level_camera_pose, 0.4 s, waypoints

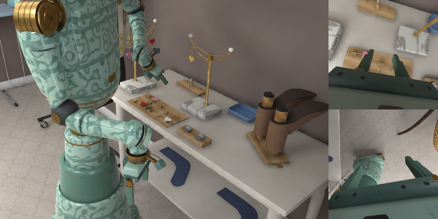R -69 782 872, 0 100 0, -33 0 -94, 110. L 3 729 1605, 47 78 40, 64 0 -77, 49. Base. Camera 881, 1 49 87, 100 -2 0
R483695468500600500467500406110 L501682651547578540564500423049 B500500500

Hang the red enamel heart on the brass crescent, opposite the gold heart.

L482696651512599511564501423049
